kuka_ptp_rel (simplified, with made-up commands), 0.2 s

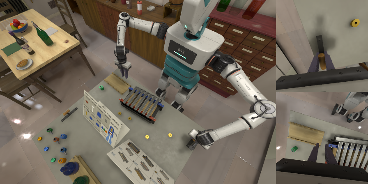R joints 112 59 -114 110 97 -79 34, 441 -284 203, 5 2 -100, -24 97 1, 27. L joints 89 67 -117 90 -85 72 21, 384 434 37, -20 -1 -98, 1 -100 1, 21. Torso joints 400. Base. Camera 755 275 986, -31 -40 -86, -73 68 -5

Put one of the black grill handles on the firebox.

R: PTP_REL {A1 -0.15, A2 -0.06, A3 -0.06, A4 0.06, A5 -0.15, A6 0.18, A7 0.12}
L: PTP_REL {A1 2.39, A2 -1.59, A3 0.91, A4 3.92, A5 0.52, A6 2.21, A7 6.99}
L: GRIP(0.0)
SET_torso({t1 1.6})
